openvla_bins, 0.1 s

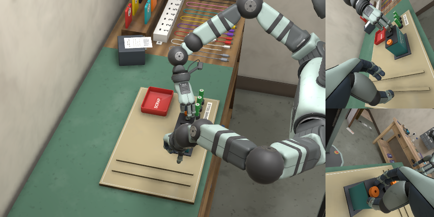R 87 13 1904, -2 74 67, 27 65 -71, 27, tips 12 19 104, 20 59 105, 5 59 105, -8 34 53. L 41 146 1700, -2 75 66, 37 62 -69, 34, tips 13 -16 104, 20 -62 105, 5 -62 105, -8 -34 55. Base. Camera 2236, 2 -75 -66

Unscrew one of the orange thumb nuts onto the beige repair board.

128 127 128 127 159 155 84 128 128 128 128 128 128 128 128 128 128 128 128 128 128 128 128 128 128 106 128 128 128 128 128 128 128 128 128 128 128 128 128 128 128
